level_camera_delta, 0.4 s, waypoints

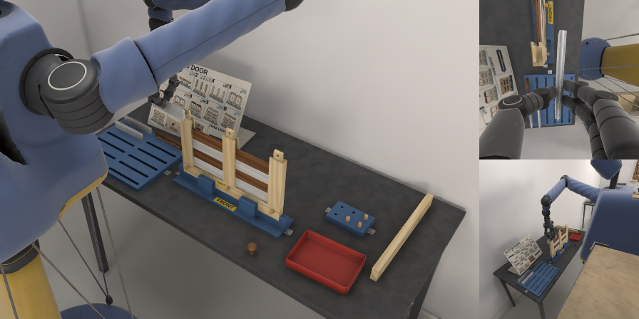R -250 993 1503, -6 99 -8, -64 -10 -76, 5, tips 0 -14 176, 15 13 178, -15 13 178. Base. Camera 1331, 0 64 77, 100 0 0

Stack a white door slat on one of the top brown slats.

R608454445501495497495t500514494i500489495m500490496 B500500500
